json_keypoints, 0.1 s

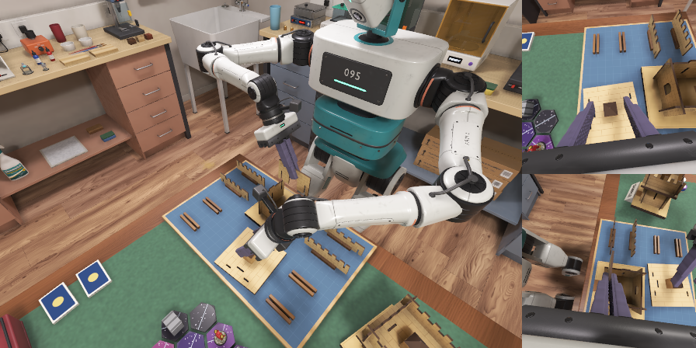R 358 -9 167, 0 50 -86, 100 -1 0, 4. L 583 27 97, 5 -52 -86, -99 -10 0, 60. Base. Camera 833 324 730, -51 -50 -70, -69 72 -2
{"right": {"points": [357.9, -69.1, 270.6, 346.5, -8.7, 166.8, 370.4, -8.9, 166.8]}, "left": {"points": [576.3, 88.5, 199.7, 542.8, 22.5, 97.2, 622.2, 30.8, 96.9]}, "base": [0.0, 0.0, 0.000]}

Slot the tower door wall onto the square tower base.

{"right": {"points": [359.0, -70.1, 263.1, 349.4, -9.7, 159.3, 369.4, -9.9, 159.3]}, "left": {"points": [576.1, 88.5, 198.2, 542.8, 22.5, 95.6, 622.2, 30.8, 95.5]}, "base": [-0.1, 0.0, 0.000]}
